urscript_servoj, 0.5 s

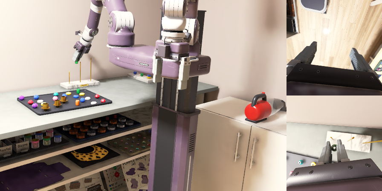R joints 108 47 19 81 75 18 77, -44 -733 185, 15 -51 -85, -96 -26 -1, 19. L joints 34 13 10 121 0 36 -34, 323 364 309, 0 0 -100, 0 100 0, 94. Torso joints 870. Base. Camera 1077 1025 534, -67 -69 -26, -72 69 5
servoj([1.8791, 0.8186, 0.3383, 1.4159, 1.3052, 0.3103, 1.3501]) # right
rq_move(204) # right
servoj([0.5894, 0.2253, 0.1830, 2.1036, 0.0012, 0.6317, -0.5905]) # left
rq_move(0) # left
set_torso([0.870])
set_base([0.000, 0.000, 0.0000])

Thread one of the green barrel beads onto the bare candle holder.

servoj([1.9274, 0.9152, 0.1236, 1.4557, 1.0685, 0.2379, 1.7353]) # right
rq_move(226) # right
servoj([0.5890, 0.2253, 0.1830, 2.1035, 0.0006, 0.6313, -0.5895]) # left
set_base([0.000, 0.000, 0.0006])
